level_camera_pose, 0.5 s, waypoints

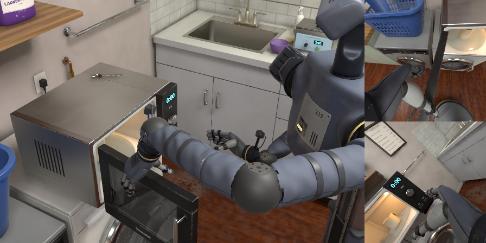R 114 940 1314, -100 5 0, 0 0 100, 96, tips 15 -13 123, 21 106 124, 4 106 125, -13 107 122, -28 105 102. L -85 773 907, 37 87 32, 92 -39 0, 96, tips 15 12 123, 21 -106 124, 4 -106 125, -13 -107 122, -28 -104 102. Camera 1913, 0 54 84, 100 -1 0
R529735579400505500500500600096t500500500i500500500m500500500r500500500l500500500 L479693477537587532592461500096t500500500i500500500m500500500r500500500l500500500

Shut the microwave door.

Rl500499500 L481693480537586535592461500096
